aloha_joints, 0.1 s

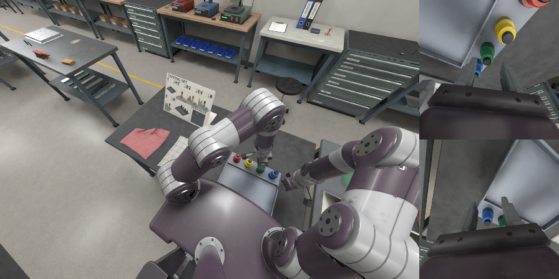R joints 2 20 36 116 -6 8 -40, 338 -203 137, 0 -1 -100, -69 73 -1, 52. L joints -32 45 10 109 67 6 -98, 410 -53 126, 15 -21 -97, 89 44 4, 52. Torso joints 832. Base. Camera 2 34 854, 46 28 -85, 51 -86 0
[-0.554, 0.780, 0.167, 1.910, 1.161, 0.109, -1.708, 0.55, 0.039, 0.351, 0.621, 2.032, -0.100, 0.137, -0.699, 0.55, 0.832, 0.000, 0.000, 0.000]

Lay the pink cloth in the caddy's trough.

[-0.458, 0.787, 0.115, 2.003, 0.937, 0.127, -1.750, 0.52, -0.087, 0.384, 0.603, 2.016, -0.010, 0.135, -0.829, 0.50, 0.832, 0.000, 0.000, 0.000]
